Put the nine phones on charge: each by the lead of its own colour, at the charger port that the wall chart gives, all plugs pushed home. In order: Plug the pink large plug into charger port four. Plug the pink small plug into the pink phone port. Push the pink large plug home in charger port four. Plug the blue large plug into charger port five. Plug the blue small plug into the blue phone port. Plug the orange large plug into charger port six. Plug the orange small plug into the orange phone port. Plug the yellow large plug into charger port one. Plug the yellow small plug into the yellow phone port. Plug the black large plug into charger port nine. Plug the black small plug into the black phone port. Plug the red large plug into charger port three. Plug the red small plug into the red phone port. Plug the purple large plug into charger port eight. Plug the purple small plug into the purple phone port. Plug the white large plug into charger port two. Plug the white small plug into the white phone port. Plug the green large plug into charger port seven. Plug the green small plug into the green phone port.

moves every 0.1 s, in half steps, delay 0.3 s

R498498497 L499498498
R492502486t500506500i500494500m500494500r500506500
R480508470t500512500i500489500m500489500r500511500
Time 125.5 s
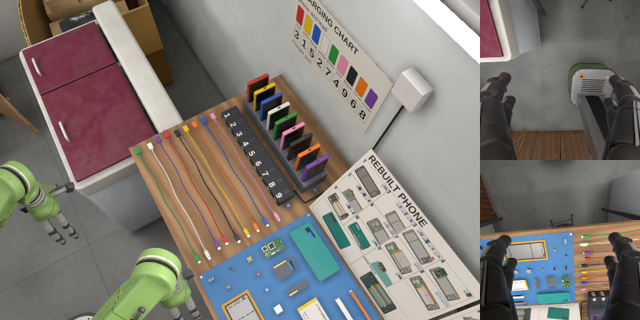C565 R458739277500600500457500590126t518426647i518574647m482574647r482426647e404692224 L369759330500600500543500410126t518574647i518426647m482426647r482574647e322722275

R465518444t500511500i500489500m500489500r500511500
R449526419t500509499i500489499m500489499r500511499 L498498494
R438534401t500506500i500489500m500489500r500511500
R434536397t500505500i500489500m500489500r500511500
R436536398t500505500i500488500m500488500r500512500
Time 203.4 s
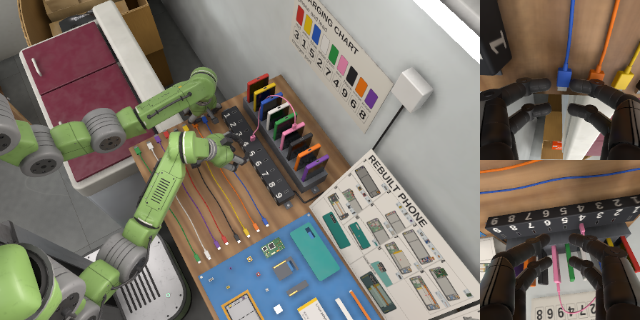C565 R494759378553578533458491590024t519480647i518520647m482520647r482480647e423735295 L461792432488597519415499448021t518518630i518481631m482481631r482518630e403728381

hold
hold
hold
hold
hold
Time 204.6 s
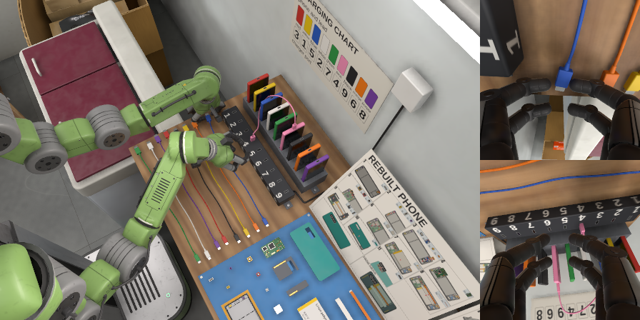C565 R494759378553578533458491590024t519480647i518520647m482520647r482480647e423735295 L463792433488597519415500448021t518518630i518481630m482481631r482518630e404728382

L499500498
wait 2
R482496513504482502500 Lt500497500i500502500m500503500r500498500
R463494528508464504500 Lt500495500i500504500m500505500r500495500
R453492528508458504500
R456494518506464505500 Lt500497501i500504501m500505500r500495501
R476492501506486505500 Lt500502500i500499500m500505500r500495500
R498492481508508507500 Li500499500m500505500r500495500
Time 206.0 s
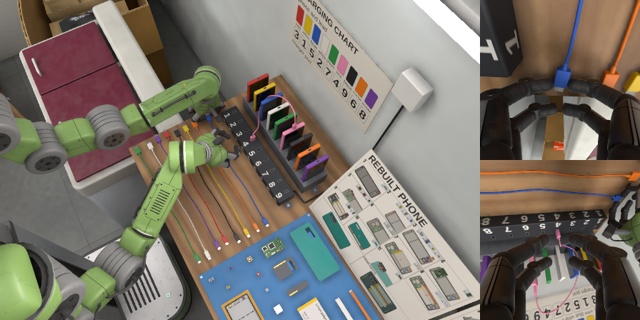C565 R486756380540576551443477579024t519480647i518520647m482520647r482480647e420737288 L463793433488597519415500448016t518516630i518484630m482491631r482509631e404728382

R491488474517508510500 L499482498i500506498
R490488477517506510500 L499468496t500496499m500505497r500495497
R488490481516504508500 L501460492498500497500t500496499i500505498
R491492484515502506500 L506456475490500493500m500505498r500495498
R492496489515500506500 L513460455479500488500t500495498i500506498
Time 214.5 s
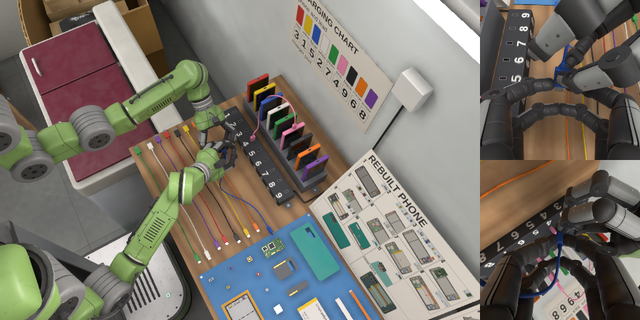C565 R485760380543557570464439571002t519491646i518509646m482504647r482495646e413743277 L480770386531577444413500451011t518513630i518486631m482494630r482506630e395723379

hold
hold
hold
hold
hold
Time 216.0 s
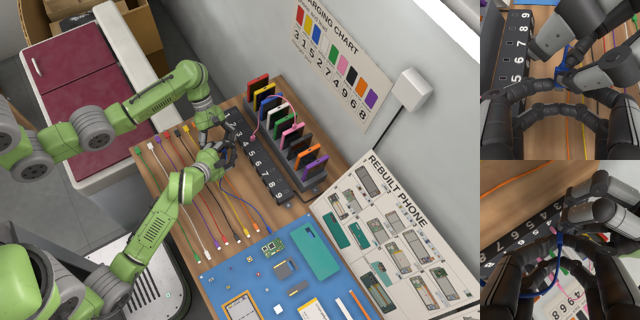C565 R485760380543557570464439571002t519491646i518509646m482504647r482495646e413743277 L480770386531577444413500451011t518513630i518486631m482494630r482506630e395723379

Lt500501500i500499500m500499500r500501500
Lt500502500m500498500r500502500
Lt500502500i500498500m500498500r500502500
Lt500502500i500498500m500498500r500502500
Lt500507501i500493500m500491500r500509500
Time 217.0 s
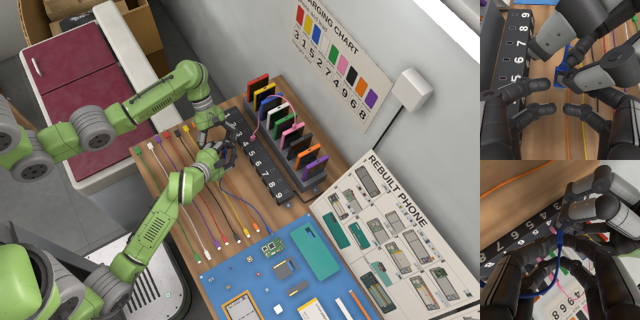C565 R485760380543557570465439571002t519491646i518509646m482504647r482495646e413743276 L480770386531577444413500451026t518521631i518479631m482484631r482516631e396723379

hold
hold
hold
hold
L497498500
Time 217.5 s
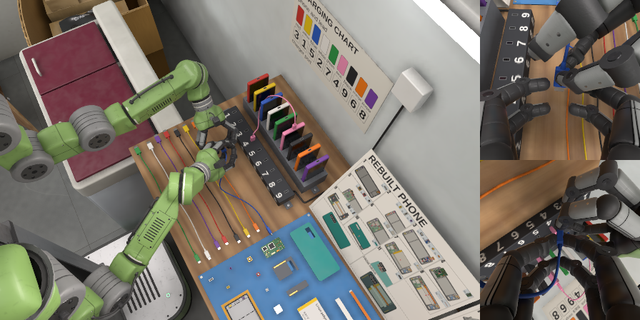C565 R485760380543557570465439571002t519491646i518509646m482504647r482495646e413743276 L480770386531577444413500451024t518520631i518480631m482480631r482520631e396723379

L494494505
L488488514
L481480524
R500500500498500497500 L476478531500498500500
R508502504491500494500 L474482532496496498500
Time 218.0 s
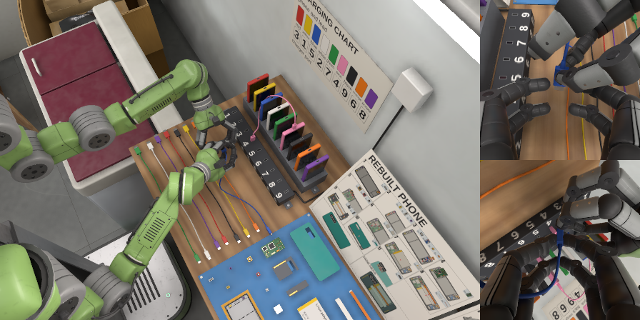C565 R485760380543557570465439571002t519491646i518509646m482504647r482495646e413743276 L479769387531577444413500451024t518520631i518480631m482480631r482520631e395723379

R519506508480498493500 L478494524490496493500
R534512515466496488500 L486510515483494488500
R543518520457494483500 L492522509479490486500
R545520523454494482500 L495528506478488484500
R545518523454494482500 L494530502477490482500
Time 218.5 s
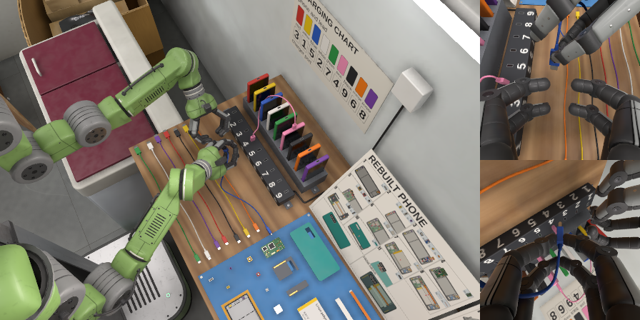C565 R488761381545562564461449577002t519491646i518509646m482504647r482495646e417741283 L474766394536573441414501449024t518520631i518480631m482480631r482520631e391723382

R547516522455496484500 L494530499477490482500
R547516522461496485500 L496530501477488482500
R549514525474498489500 L496530501477488482500
R549514525488500494500 L496530501477488482500
R539510518496500498500 L496526498481490484500
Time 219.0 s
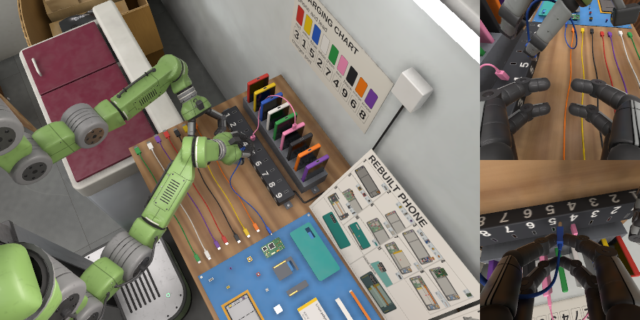C565 R502767387553576538452490587002t519491646i518509646m482504647r482495646e428734302 L474773395551552432420501440024t518520631i518480631m482480631r482520631e387730384

R526508511 L498522497483492488500
R512506503 L498516497487492490500
R502506499 L499510498491494492500
L498504497
R498500497
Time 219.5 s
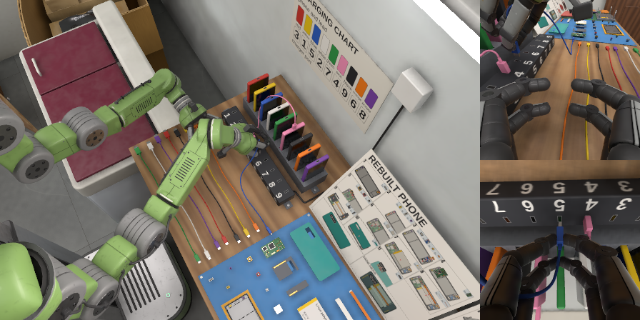C565 R512770393556577531451501587002t519491646i518509646m482504647r482495646e434731309 L473780396564531429426500433024t518520631i518480631m482480631r482520631e385735385

hold
hold
hold
R499500498499500498500
R499502498498500497500
R499504498
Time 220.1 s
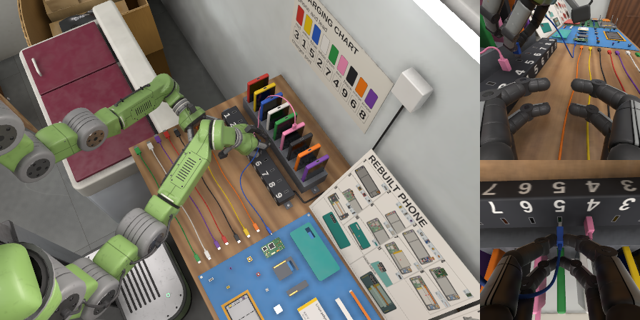C565 R512771393556577531451500587002t519491646i518509646m482504647r482495646e434731309 L473781396566528430427500432024t518520631i518480631m482480631r482520631e385736385

R499506498499498498500
R499506498
R499508496
R499512496
R499518496
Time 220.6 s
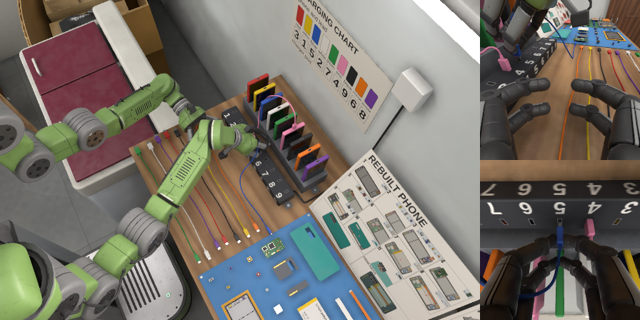C565 R512773393557577530450503587002t519491646i518509646m482504647r482495646e434731310 L473781396566528430427500432024t518520631i518480631m482480631r482520631e385736385

R499522496
R499526496
R500532497
R501538494
Re501516502
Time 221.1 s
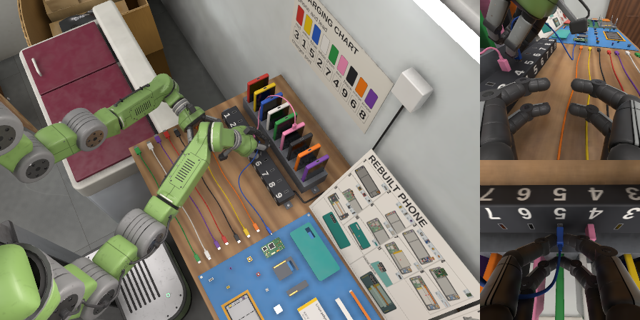C565 R512775393557576531450502587002t518492646i518510646m482504647r482495646e434732309 L473781395566528430427500432024t518520631i518480631m482480631r482520631e385736385

hold
hold
R499520496t500529481i500459471r500541467 L498496507
R499510496t500521488i500468481m500469478r500531478 L494490512500498500500
R499508498t500505496i500489494m500492493r500509493 L490484517
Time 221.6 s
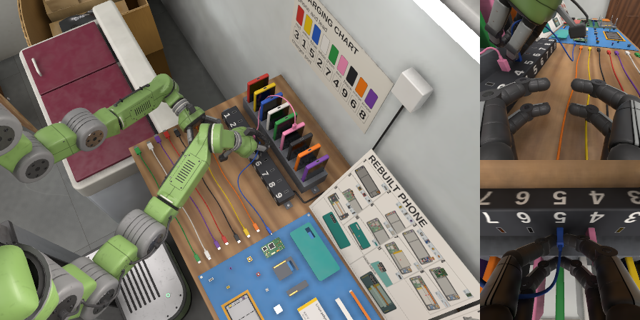C565 R512776393557576531450502587002t518492646i518510645m482504647r482495646e434733310 L473781395566528430427500432024t518520631i518480631m482480631r482520631e385736385

R499506498501502502500t500493501i500505501m500510500r500491500 L487480520500498500500
Rt500492501i500508501m500512500r500489500 L482476526500498500500
R499502496t500493501i500509501 L479470531500498500500
R496488495i500506501r500494501 L475468534500496500500
R492476493503500500500t500499500i500505501 L474466535500496500500
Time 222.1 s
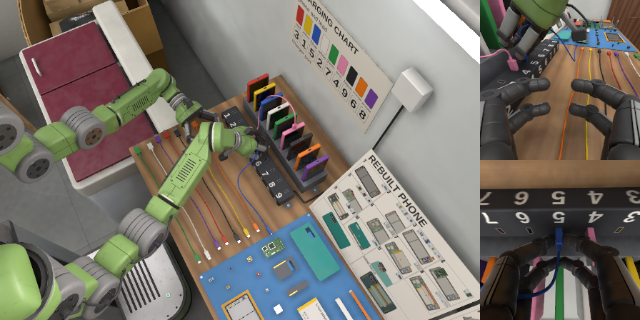C565 R512777393556577530451502587010t518486646i518512646m482510646r482490645e434733310 L470777401567528431428500430024t518520631i518480631m482480631r482520631e383734386

R487466492t500501500 L474466535500496500500
R480458490501500502500i500500501 L475468536
R461452492i500499500 L477468535500498500500
R445452494i500498500 L477470535500496500500
R421460505 L479474528
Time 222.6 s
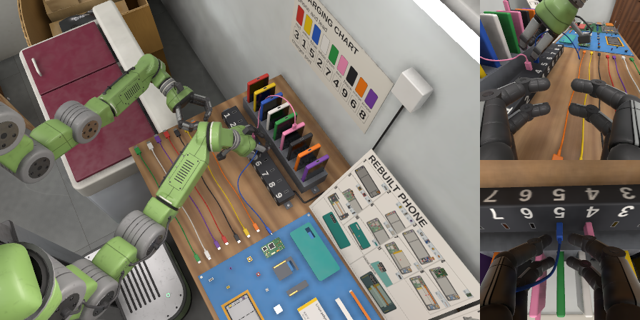C565 R509770392556577531451500587019t518483646i518519647m482516646r482484646e432732308 L464768411569528434431500428024t518520631i518480631m482480631r482520631e380731390

R408472514 L481478522500498500500
R418482517 L485482516
R441490515 L488486514
R469496509 L493490508
hold
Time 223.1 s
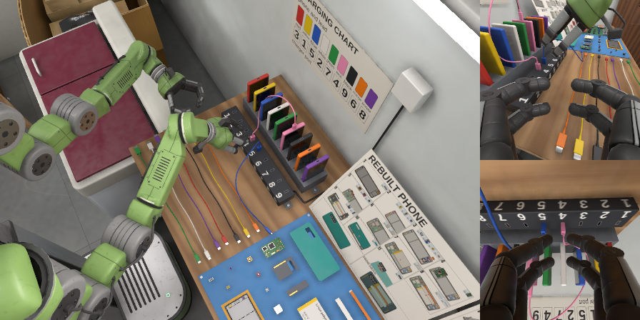C565 R490761394556577532451500587017t518483646i518517647m482517646r482484646e424732306 L458762419571528435433500426024t518520631i518480631m482480631r482520631e379728393

hold
hold
hold
hold
Rt500497501i500503501m500503501r500497501
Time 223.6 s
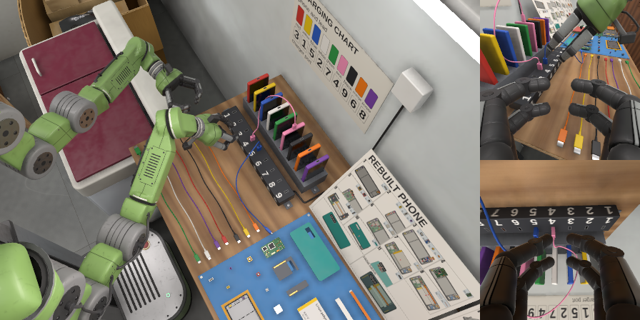C565 R486761395556577531451500587017t518483646i518517647m482517646r482484646e423732306 L458761420571528435433500426024t518520631i518480631m482480631r482520631e379727394

Rt500484505i500516504m500516505r500483505
Rt500463505i500537504m500537505r500463505
Rt500452500i500549500m500549500r500451500
Rt500460496i500543496m500543496r500457496
Rt500477495
Rt500490497m500511496r500489496
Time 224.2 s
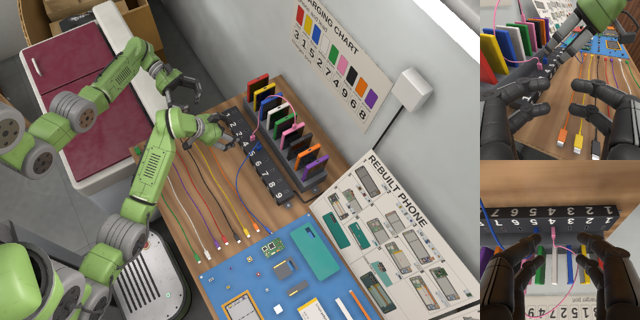C565 R486761396556577531451500587083t518450652i518548652m482548652r482452652e423732306 L458761421571528435433500426024t518520631i518480631m482480631r482520631e379727394

hold
Rm500501499r500499499
hold
R502492489501506502500t500511500i500494500m500495500r500505500 L495498494
R508480474501516502500t500513500i500489500m500489500r500511500 L489498488500506500500
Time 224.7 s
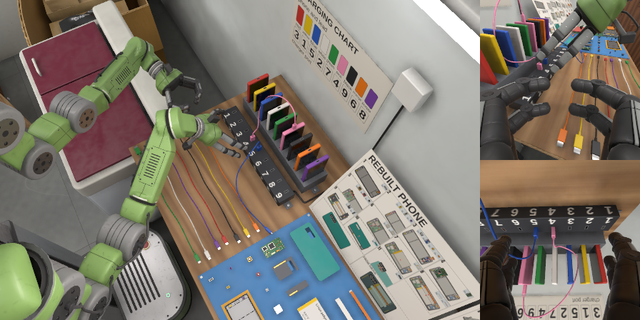C565 R486761396556577531451500587126t518426647i518574647m482574647r482426647e423732306 L458761421571528435433500426024t518520631i518480631m482480631r482520631e379727394

R518468451501528504500i500489500m500488500r500512500 L475498476500516500500
R529460425503544508500t500507499i500490499m500489499r500511499e512490499 L461498465500526500500
R537462407503558510500t500506500i500490499m500489500r500511500e513486498 L458500461500528500500e504486505
R543474395501564512500t500505500i500490499m500488500r500512500e520482500 L467498467500524500500e504496505
R546488392501566512500t500505500i500489500m500488500r500512500 L479498478500516500500e504504502
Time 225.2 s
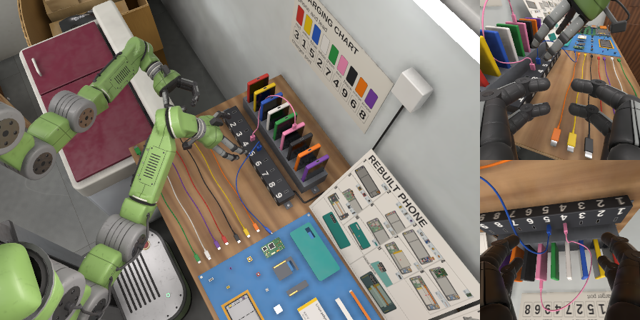C565 R490755386558579521469497595106t518439647i518561647m482561647r482439647e424730305 L453761416564528428425500433024t518520631i518480631m482480631r482520631e379725394

R548498391501568512500t500506500i500488499m500488498r500512498e514490499 Le504500505
R546510392500568510500t500507500i500487495m500488493r500512493
R545524393498566511500t500508500i500488490m500487487r500513487 L499500496
R543538397501562512500t500509498i500487485m500488486r500512486
R541550401501560512500t500509494i500489488m500490490r500510490
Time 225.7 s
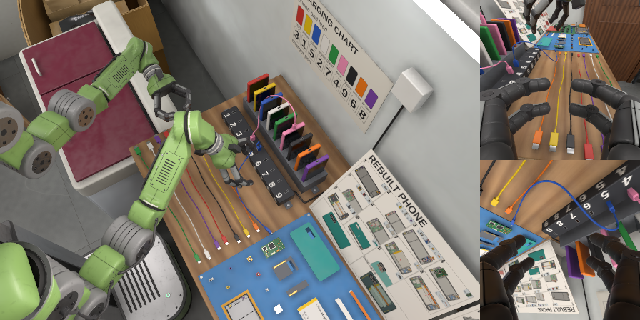C565 R502753357553584489529495596079t518449647i518544645m482542644r482458644e429727303 L448761412555528421418500443024t518520631i518480631m482480631r482520631e379725394

R536562412502552509500t500509491i500490494m500490496r500510496
R531578429500542507500t500509488i500490498m500490499r500510499
R522580446499532506500t500511489i500489500m500490500r500507500
R513562465500522503500t500510493i500495500m500495500r500505500
R506540478501512502500t500508497i500495500m500496500r500504500
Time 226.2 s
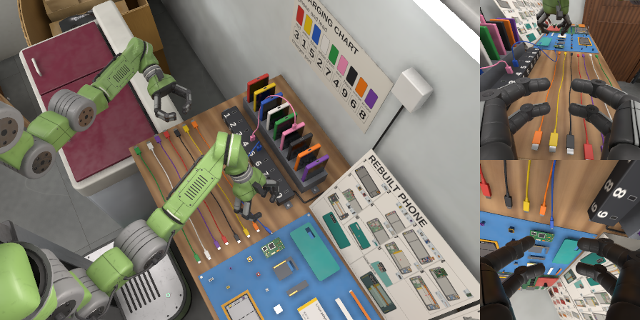C565 R513771331531589466574500567043t518465636i518524631m482524631r482477631e437726299 L448761411555528421418500443024t518520631i518480631m482480631r482520631e379725394

R502516489502504499500t500508499
Rt500506500i500498500
Rt500505500
Rt500505500
R504504495501498502500t500505500i500498500m500498500r500503500
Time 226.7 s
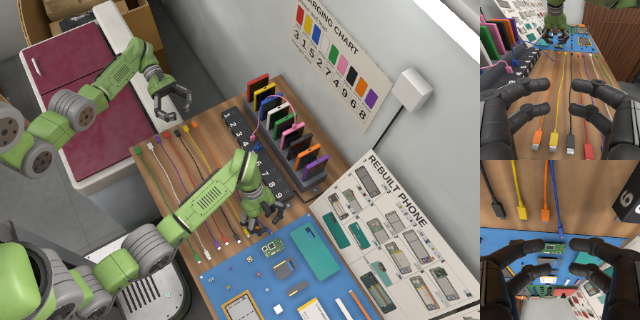C565 R514778328528589464579500561025t518477631i518518631m482518631r482481631e439728298 L448761412555528421418500443024t518520631i518480631m482480631r482520631e379725394

R512514486502494503500t500500499i500499499r500501499
R521524474504488502500t500503498i500493497m500493497r500507497
R527532467505486504500t500501500i500499500m500499500r500501500
R524532469505488504500t500503499i500496499m500496498r500504499
R516528478504490502500t500506498i500492497m500492497r500508497
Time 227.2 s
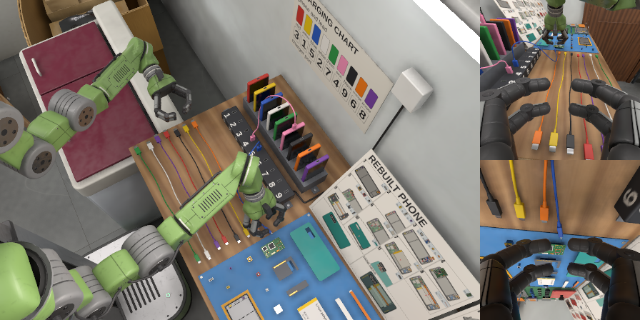C565 R517781325528590467576500565019t518482630i518516630m482516630r482484630e440730296 L448761412555528421418500443024t518520631i518480631m482480631r482520631e379725394

R506526488t500501501i500502501m500502501r500498501
R501522494
R499518498
R499516498
R499512498
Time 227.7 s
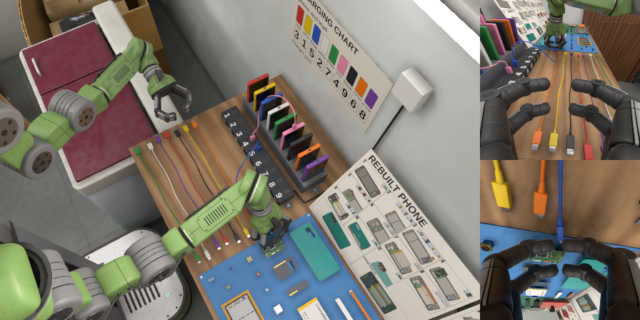C565 R521789321528591471572500570012t518485630i518513629m482513630r482487630e440733293 L448761411555528421418500443024t518520631i518480631m482480631r482520631e379725394

hold
Rt500499500
hold
hold
Rt501498501 Lt500502502i500498502m500498502r500502502
Lt500513511i500487511m500487511r500513511
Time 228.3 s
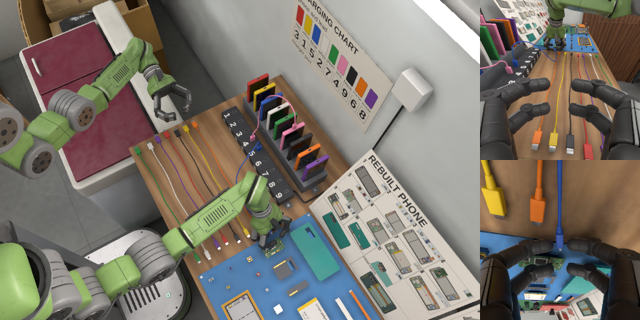C565 R521791321528591471572500570015t518485630i518516630m482516631r482484630e440734293 L448761411555528421418500443024t518520631i518480631m482480631r482520631e379725394

Rt501498502 Lt500529516i500467517m500467517r500533517
Lt500545513i500458514m500458514r500542514
Lt500539506i500463506m500463506r500537506
Lt500525499i500474499m500475499r500526499
Lt500510498
Rt500499502
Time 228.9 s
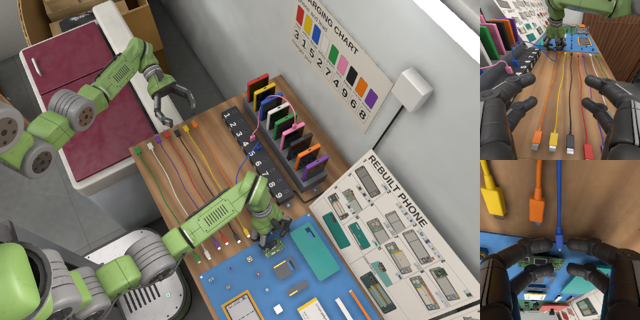C565 R521791321529591471572500570016t519484630i518516630m482516631r482484630e440734293 L448761411555528421418500443096t518557648i518445649m482444649r482555649e379725394

hold
Rt499504501i500495500m500495500r500505500 L502496496504502495500t500489500i500505500m500505500r500495500
L506492495510508487500t500485500i500511500m500511500r500489500
Rt500504500i500495500m500495500r500505500 L511486492519514476500t500488500i500511500m500511500r500489500
Rt500503500i500495500m500495500r500505500 L519480488529520463500t500493499i500510499m500510499r500490499
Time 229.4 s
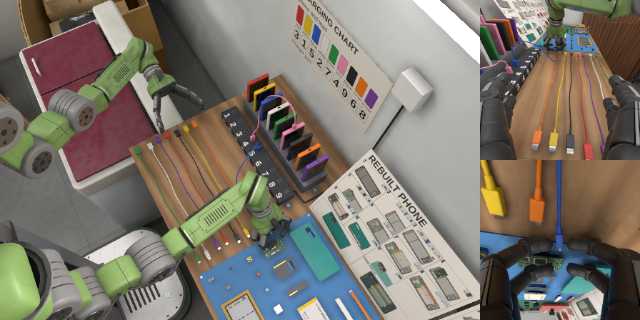C565 R521791321529591471572500570016t519484630i518516630m482516631r482484631e440734293 L448761411555528421418500443126t518574647i518426647m482427647r482574647e379725394

Ri500495500m500495500r500505500 L522476486536524455500t500496499i500510499m500510499r500490499
Rt500498501i500500499m500495500r500505500 L522474486538526451500t500496500i500511500m500511500r500489500
Ri500501500m500495500r500505500 L524474485540526450500t500495500i500512500m500512500r500488500
Rt500501499i500496498m500498498r500502498 L524474485540526450500t500494500i500512500m500512500r500487500
Rt500503498i500492496m500495496r500505496 L524474485538528451500t500493500i500511500m500512500r500488500
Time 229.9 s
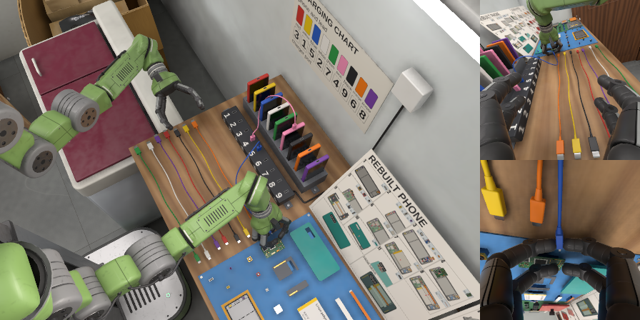C565 R521791321528591471572500570005t518489630i518510631m482508631r482492631e440734293 L452757409550531419416538462097t518557646i518443647m482444647r482557646e382726394

Rt500505498i500489495m500492494r500508494 L521474484538528451500t500492500i500512500m500512500r500488500
R500494497t500505498r500507495 L520474483538528451500t500492500i500512500m500512500r500488500
R499486498r500507496e504500502 L517476482538528451500t500492500i500512500m500512500r500488500e512494496
R499472498t500506498e504492502 L517474482537530449500t500491500i500512500m500512500r500488500e512488496
R497460502501500502500e502494503 L513474480537532449500t500489500i500512500m500512500r500488500e512488496
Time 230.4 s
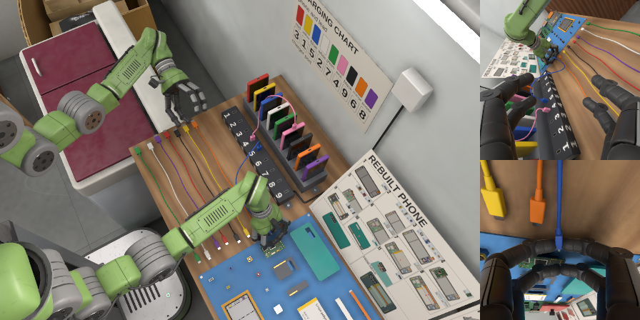C565 R521791321528591471572500570003t519489629i518509630m482506629r482494629e440734293 L458751406546538420439579503071t518547646i518460647m482461647r482539647e385727393

R490452517509500508500e505500504 L512474479537534449500t500488500i500511500m500507500r500490500e510484493
R481450542519500518500e510500507 L509476478536534448500t500488500i500505500m500505500r500495500e510484493
R473450563528502527500e518492511 L509474478536536448500t500488500i500504500m500504500r500496500e508486491
R466454578534502535500 L508476477536536448500t500499500i500503499m500503499r500497499
R465454587539502538500e529466515 L508474477535536446500t500497499i500509498m500509498r500491498e506488491
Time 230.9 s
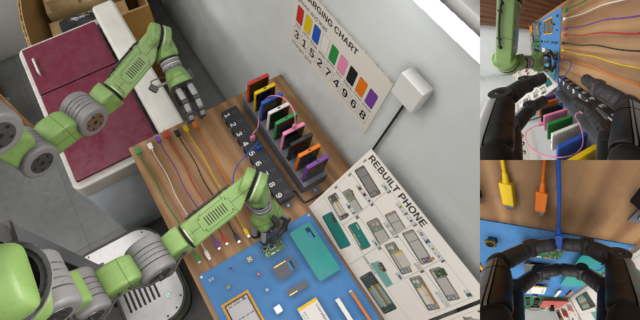C565 R519782324525594475571499570003t519490630i518509631m482506629r482494629e442733294 L462745401542545421488589545038t518531646i518477647m482477647r482522647e388723390

R464454588540502540500 L506476475532538446500t500497500i500501500m500501500r500499500
R461454587540502540500 L506476475532536446500t500496499i500503499m500503499r500498499e506494491
R461454587542504539500 L510476477530534447500t500493499i500507498m500507498r500494498e507506492
R458456587541504537500 L514474479529532445500t500498501i500497501m500498501r500503501
R457456585541502537500 L514476479529532443500t500499500i500501500m500501500r500499500
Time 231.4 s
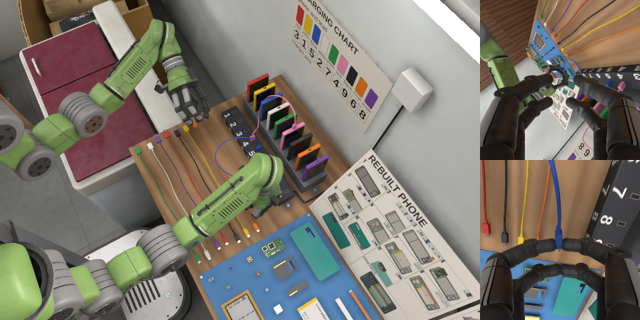C565 R509771347495600507573499569003t519490630i518509631m482506629r482494629e451723299 L464739395539550423546562564024t518523646i518483646m482483646r482517646e388721387

R455454584541502537500 L522480479527526447500t500501501i500494502m500494502r500506502
R454458582541502537500 L534490479525518456500
R461464572537502532500 L549498488517500470500
R471472552528502524500 L565506506510478483500
R481482532518502517500 L558508514502472493500i500499500
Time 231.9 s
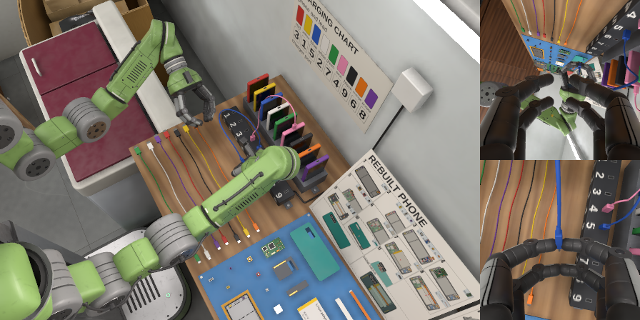C565 R497759371464584540574500567003t519490630i518509631m482506629r482494629e456716303 L470733390543551425582513556021t518520646i518483646m482483646r482517646e391727386

L529504508500482497500
L504500502
hold
hold
hold
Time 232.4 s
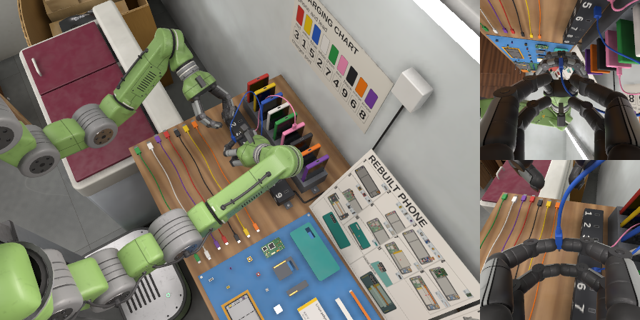C565 R492754381452570554575500566003t519490630i518509631m482506629r482494629e458715304 L483735392557550435575500566024t518520647i518480647m482480647r482520647e392732385

hold
hold
L506508488497496502500
L515516476494494502500
L520520470494494502500
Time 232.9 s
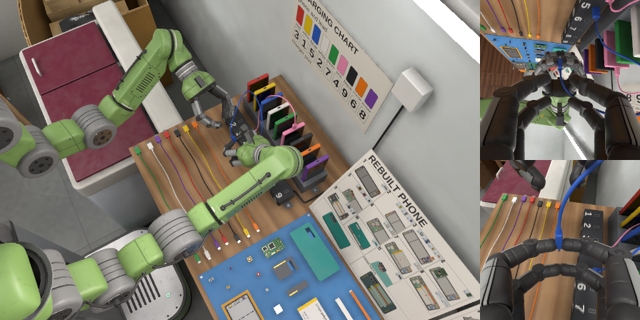C565 R492754381452569554575500566003t519490630i518509631m482506629r482494629e458715304 L482734392558550435575500566024t518520647i518480647m482480647r482520647e392732385

L524522469496496501500
L522518473
L518514477r500499500
Rt500506497i500489494m500492496r500508496 L512510483
L508508487
